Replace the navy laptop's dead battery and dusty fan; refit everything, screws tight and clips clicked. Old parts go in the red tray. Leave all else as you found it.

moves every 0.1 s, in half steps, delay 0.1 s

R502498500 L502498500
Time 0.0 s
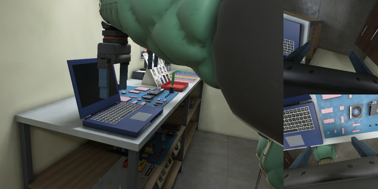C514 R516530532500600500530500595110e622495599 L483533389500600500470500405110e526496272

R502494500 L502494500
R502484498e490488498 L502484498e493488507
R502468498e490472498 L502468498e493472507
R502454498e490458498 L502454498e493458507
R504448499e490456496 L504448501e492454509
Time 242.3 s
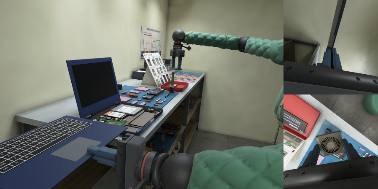C514 R563539625500600500538500408063e689491640 L473562362407500537500400500003e602499264

R547546614500548500500e536518500
R544560609500548500500e526522501
R541574603500548500500e522520500
R538582594502546500500
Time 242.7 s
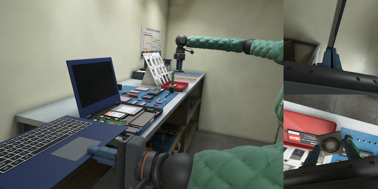C514 R572547649500600499504499400063e698494640 L473562362407500537500400500003e602498264

R535580587502544500500
R533572579502540500500
R525554563502532500500
R517534540502520500500
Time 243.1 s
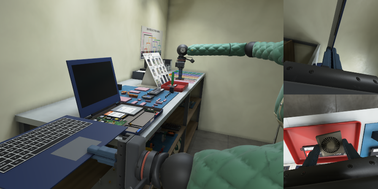C514 R579564668501600499473499404063e702498640 L473562362407500537500400500003e601498264

R509516518502510500500
hold
hold
hold
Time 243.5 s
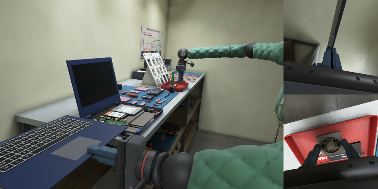C514 R582569673500600500463500407063e703499640 L473562362407500537500400500003e601498264

hold
R502496500
R502508500
R500528498
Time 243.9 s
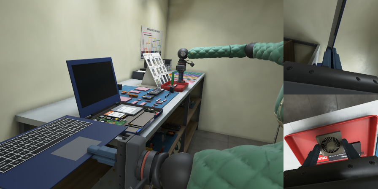C514 R582569673500600500464500407063e703499640 L473562362407500537500400500003e601498264

R500542498
R502546498
R502540498500500502500
R502530498
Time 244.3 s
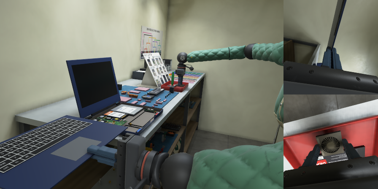C514 R581578673500600500464500407063e702501640 L473562362407500537500400500003e601498264

R502518498500500500510e486500502
R502506500500500500507e487496502
hold
hold
